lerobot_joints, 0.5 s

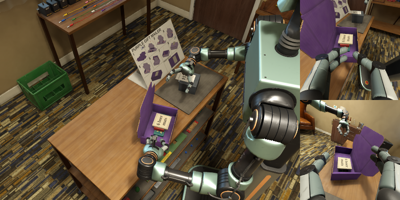R joints -13 36 89 119 -75 -34, 397 -227 1047, 24 96 -17, 92 -16 37, 104, tips 0 -61 146, 12 60 147, -12 60 147. L joints 1 11 90 71 -90 0, 419 101 986, 0 -86 -51, -100 0 0, 12, tips 0 15 145, 12 -14 147, -12 -14 147. Torso joints 897. Base. Camera 294 692 2010, 17 -62 -77, -96 -27 0
{"right_j1.pos": -13.3, "right_j2.pos": 36.2, "right_j3.pos": 89.2, "right_j4.pos": 119.5, "right_j5.pos": -74.6, "right_j6.pos": -33.8, "right_grip.pos": 82, "right_thumb_x.pos": 0.0, "right_thumb_y.pos": -61.2, "right_thumb_z.pos": 145.7, "right_index_x.pos": 11.5, "right_index_y.pos": 59.8, "right_index_z.pos": 146.7, "right_middle_x.pos": -11.5, "right_middle_y.pos": 59.7, "right_middle_z.pos": 146.7, "left_j1.pos": 0.5, "left_j2.pos": 11.2, "left_j3.pos": 89.5, "left_j4.pos": 71.0, "left_j5.pos": -90.2, "left_j6.pos": 0.0, "left_grip.pos": 9, "left_thumb_x.pos": 0.0, "left_thumb_y.pos": 15.1, "left_thumb_z.pos": 145.4, "left_index_x.pos": 11.5, "left_index_y.pos": -13.7, "left_index_z.pos": 146.6, "left_middle_x.pos": -11.5, "left_middle_y.pos": -13.8, "left_middle_z.pos": 146.7, "t1.pos": 897.5, "forward.pos": 0.0, "left.pos": 0.0, "turn_left.pos": 0.0}

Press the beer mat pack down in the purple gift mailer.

{"right_j1.pos": -13.3, "right_j2.pos": 35.7, "right_j3.pos": 90.1, "right_j4.pos": 118.5, "right_j5.pos": -74.1, "right_j6.pos": -32.9, "right_grip.pos": 83, "right_thumb_x.pos": 0.0, "right_thumb_y.pos": -61.9, "right_thumb_z.pos": 145.7, "right_index_x.pos": 11.5, "right_index_y.pos": 60.0, "right_index_z.pos": 146.6, "right_middle_x.pos": -11.5, "right_middle_y.pos": 59.9, "right_middle_z.pos": 146.6, "left_j1.pos": 0.8, "left_j2.pos": 11.9, "left_j3.pos": 88.8, "left_j4.pos": 71.9, "left_j5.pos": -90.1, "left_j6.pos": -0.4, "left_grip.pos": 10, "left_thumb_x.pos": 0.0, "left_thumb_y.pos": 15.4, "left_thumb_z.pos": 145.9, "left_index_x.pos": 11.5, "left_index_y.pos": -14.5, "left_index_z.pos": 146.7, "left_middle_x.pos": -11.5, "left_middle_y.pos": -13.7, "left_middle_z.pos": 146.9, "t1.pos": 897.5, "forward.pos": -11.0, "left.pos": -61.3, "turn_left.pos": 0.1}
